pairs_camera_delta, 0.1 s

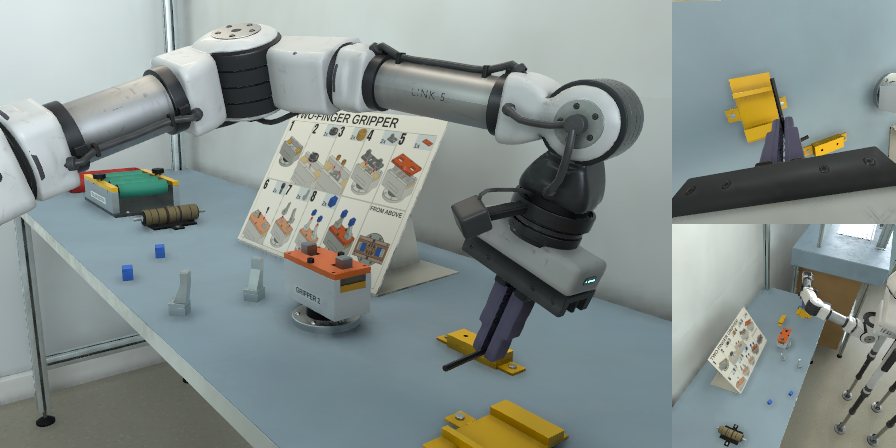R 148 113 600, -25 87 42, -59 -48 65, 4. Base. Camera 1141, 0 -97 -24

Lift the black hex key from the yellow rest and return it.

position x=+21 y=+43 z=-16 rotation rx=+4.1 ry=+0.3 rz=+5.2 grip=-4 | base forward=+0 left=+0 turn_left=+0.0
